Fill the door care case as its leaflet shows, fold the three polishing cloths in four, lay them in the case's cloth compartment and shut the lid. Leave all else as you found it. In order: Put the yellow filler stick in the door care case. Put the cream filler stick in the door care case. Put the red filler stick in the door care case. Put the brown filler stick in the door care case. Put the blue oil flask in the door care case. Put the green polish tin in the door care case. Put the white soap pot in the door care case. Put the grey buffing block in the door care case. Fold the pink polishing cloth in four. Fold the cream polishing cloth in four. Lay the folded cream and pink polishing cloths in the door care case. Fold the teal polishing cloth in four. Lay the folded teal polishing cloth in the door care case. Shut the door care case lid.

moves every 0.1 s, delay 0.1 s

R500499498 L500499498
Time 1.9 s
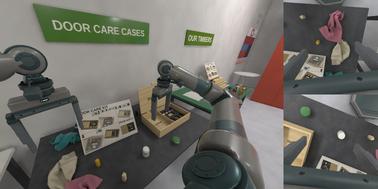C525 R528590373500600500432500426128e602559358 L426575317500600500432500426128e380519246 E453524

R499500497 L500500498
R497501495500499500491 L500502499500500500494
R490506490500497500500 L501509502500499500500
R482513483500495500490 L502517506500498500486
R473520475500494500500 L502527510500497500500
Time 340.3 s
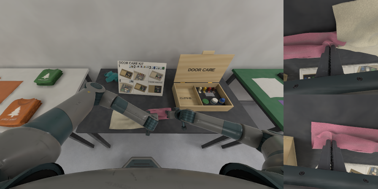C553 R551687349478582554403486483003e637615271 L508687346495579561400500492002e437602329 E500552

R499489501496501498500 L499489501495500500500
R498483502493501497500 L499483502492500499500
R498477502490501496500 L499477502490500499500
R497473502489502496500 L498474502489500499500
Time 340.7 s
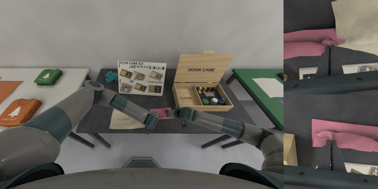C553 R551684349480584551402487484003e637613274 L508684346495582558400500492002e436599330 E500552

R498471501489502496500 L498471501488500499500
R499470500489502495500 L499469500488500499500
R500467496490502495500 L500467497488501499500
R499464492491502495500 L500465494489501499500
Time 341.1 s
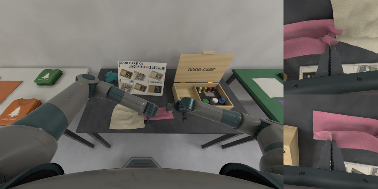C553 R551675350485590540401490488003e635609283 L508675347496589546400500492002e432590334 E500552

R500462489492503495500 L500463491490502499500
R500461488492503495500 L500462490490502499500
R500461488492503495500 L500461490490502499500
R500461487492503495500 L500461490490502500500
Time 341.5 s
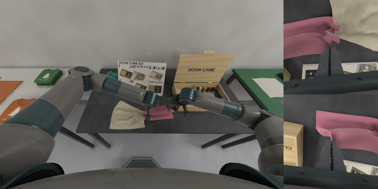C553 R551663347491595531401494491003e633604291 L509663344498594535400500494002e429582336 E500552

R501461487493503495500 L500461490491502500500
R500461486493503496500 L501462488491502500500
R500462486494503497500 L500462488493501500500
R500463485495503498500e496480517 L500463488494501500500
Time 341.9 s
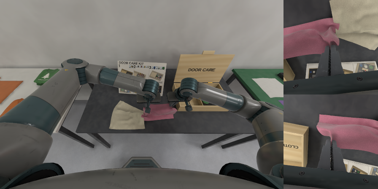C553 R551650343497597524400498495003e631599298 L509650341499597524400500496002e427573338 E500552

R501464486496502498500e501472517 L500465487496502500500
R500465485497502499500e504466516 L500465487496502500500
R501466485497501499500e505463515 L500466487
R500466485497501500500e505462513 L500465487497501500500
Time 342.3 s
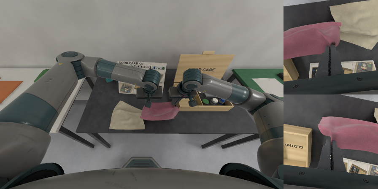C553 R552638338500598519400500498003e631590303 L509638337499598519400500498002e427566339 E500552

R500467486496501500500e505461512 L500467488497501500500
R500470487497502500500e504463510 L500470489497501500500
R500478490e503471507 L500478492
R499486493498501500500e501478505 L500486494499501500500
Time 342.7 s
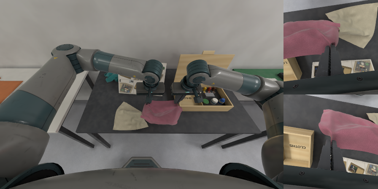C553 R552627334500599516400500499003e633577308 L510627334500599515400500499002e427559340 E500552

R499492496
L499497498
hold
hold
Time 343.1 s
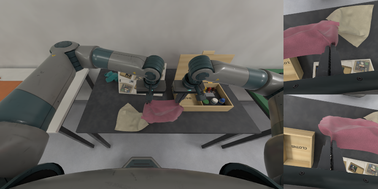C553 R552624332500599514400500500003e634572309 L510624332500599514400500500002e427557340 E500552

hold
hold
hold
R498499500
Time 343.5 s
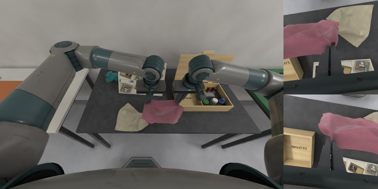C553 R552624332500599514400500500003e634571308 L510624332500599514400500500002e427557340 E500552

hold
hold
hold
hold
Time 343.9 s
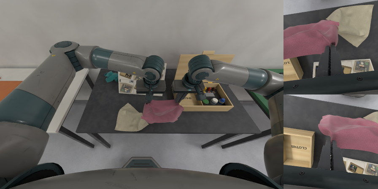C553 R552624333500599514400500500003e634572309 L510624332500599514400500500002e427557340 E500552

hold
hold
hold
hold
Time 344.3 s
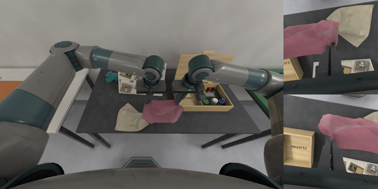C553 R552624333500599514400500500003e634572309 L510624332500599514400500500002e427557340 E500552

hold
hold
hold
hold
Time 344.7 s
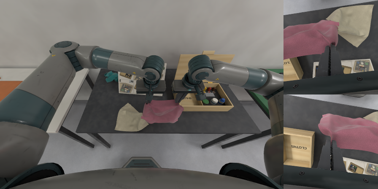C553 R552624333500599514400500500003e634572309 L510624332500599514400500500002e427557340 E500552

hold
hold
R499500499 L499500499
R499503499 L499503499
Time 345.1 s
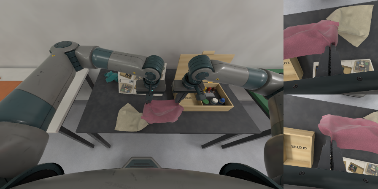C553 R552624333500599514400500500003e634572309 L510624332500599514400500500002e427557340 E500552

R500507499 L499507499
R500511499 L499511501499501499500
R500514503 L499514504
R499516508499500500500 L499516509498501499500
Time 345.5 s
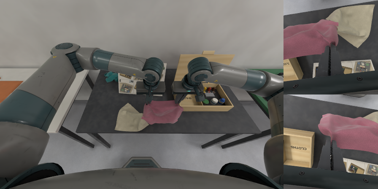C553 R552627333500599514400500500003e634573308 L510627333500599514400500500002e427558340 E500552

R499517518497500500500 L499517519497500500500
R499519527496500500500 L499519528496500500500
R499521534495500500500 L499521534495500500500
R499522536495500500500 L499523536496500499500
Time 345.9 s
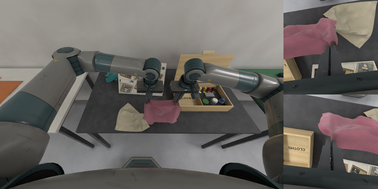C553 R552633340500599510400500500003e633576308 L510633340500600510400500501002e426562340 E500552

R499524536496500500500 L499525536496500499500
R499526535497500499500 L499526535497500499500
R499527534498500500500 L499527534497500500500
R500528533498500500500 L499528533498500500500
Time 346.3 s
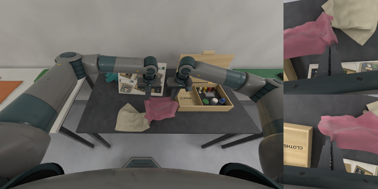C553 R552642352500600504400500500003e629579311 L510642352500600504400500500002e425567339 E500552

R500528534498500500500 L499528534498500500500
R500528534498500500500 L500528534498500499500
R499527533 L499527532
R499526530499500500500 L499526531
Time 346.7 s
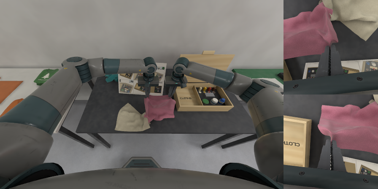C553 R552652364500600501400500500003e623583314 L510652364500600500400500500002e429572338 E500552

R499524528 L499525529
R499524527 L500525527
R499523527 L499524527
R499523527 L499523527
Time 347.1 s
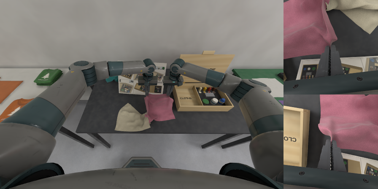C553 R552661374500600499400500500003e617586317 L510661374501600499400501500002e434577338 E500552

R499523527 L499523526
R499522526 L499522525
R499517520 L499518520
R499512514501500499500 L499512514
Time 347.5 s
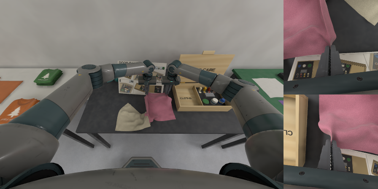C553 R552669383500600499400500500003e610589320 L510669383501600499400501500002e440581337 E500552

L499506506
L499501502
hold
R499499499
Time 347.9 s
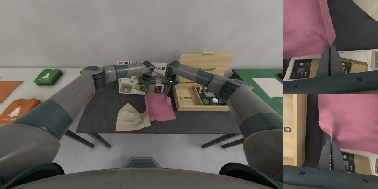C553 R552671386500600500400500500003e607590322 L510672386501600500400501500002e443582336 E500552

hold
hold
R499498497501500500500 L499498496
R500497493502500501500 L499497492501500500500
R501495485504499502500 L499495482504499501500
